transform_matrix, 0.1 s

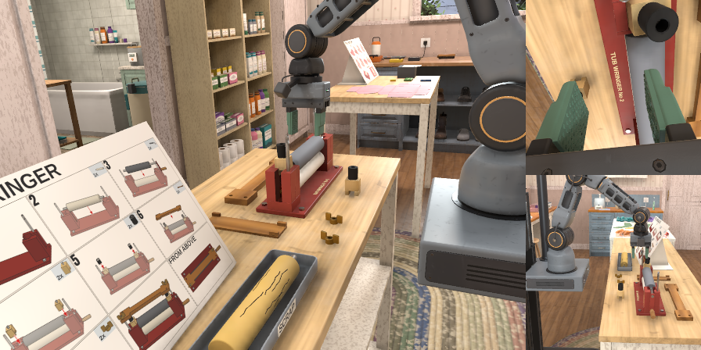R 450 -66 183, 0 8 -100, 100 0 0, 50. Base. Camera 145 838 420, 40 -85 -34, -91 -40 -6
matrix: 0.001 1.000 0.004 0.450 0.997 -0.001 0.083 -0.066 0.083 0.004 -0.997 0.183; gripper: 0.050
base: 0.000 0.000 0.000

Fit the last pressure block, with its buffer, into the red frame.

matrix: 0.001 1.000 -0.005 0.415 0.999 -0.001 -0.037 -0.100 -0.037 -0.005 -0.999 0.156
